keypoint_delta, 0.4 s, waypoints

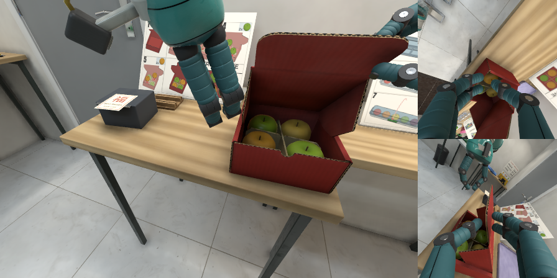R 203 42 211, -87 30 38, 7 -69 72, 16, tips 0 -18 146, 12 16 147, -12 15 147. L 8 95 199, 28 92 28, -32 -19 93, 12, tips 0 15 145, 12 -14 146, -12 -14 146. Base. Head 20 37. Camera 273, 0 61 80, 100 0 0

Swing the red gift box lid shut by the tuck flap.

R500500500501489512499511488t500508500i500490500m500490500 L500500500501501496499499504t500500500i500501500m500500500 E500499
